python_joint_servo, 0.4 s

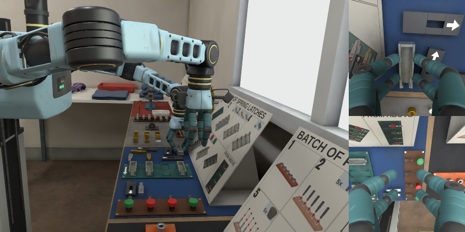R joints 107 43 -105 93 -78 86 -42, 508 -195 190, 0 0 -100, 0 -100 0, 29, tips 19 -23 131, 19 23 131, -19 23 131, -19 -23 131. L joints 79 38 -96 86 -98 76 -128, 514 177 27, 0 -1 -100, -100 -5 0, 18, tips 19 17 130, 19 -18 131, -19 -18 131, -19 16 130. Torso joints 665. Base. Camera 371 -888 419, 11 97 -24, 99 -10 4
right.servo_j([1.864, 0.749, -1.834, 1.625, -1.360, 1.502, -0.730])
right.gripper.move(0.029)
right.move_thumb(0.019, -0.023, 0.131)
right.move_index(0.019, 0.023, 0.131)
right.move_middle(-0.019, 0.023, 0.131)
right.move_ring(-0.019, -0.023, 0.131)
left.servo_j([1.381, 0.669, -1.683, 1.508, -1.709, 1.325, -2.227])
left.gripper.move(0.018)
left.move_thumb(0.019, 0.017, 0.130)
left.move_index(0.019, -0.018, 0.131)
left.move_middle(-0.019, -0.018, 0.131)
left.move_ring(-0.019, 0.016, 0.130)
torso.move(0.665)
base.move(0.000, 0.000, 0.000)

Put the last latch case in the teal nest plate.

right.move_thumb(0.019, -0.022, 0.131)
right.move_index(0.019, 0.022, 0.131)
right.move_middle(-0.019, 0.022, 0.131)
right.move_ring(-0.019, -0.022, 0.131)
left.servo_j([1.415, 0.652, -1.650, 1.573, -1.700, 1.389, -1.825])
left.gripper.move(0.004)
left.move_thumb(0.019, 0.006, 0.126)
left.move_index(0.019, 0.001, 0.123)
left.move_middle(-0.019, 0.000, 0.123)
left.move_ring(-0.019, -0.003, 0.122)
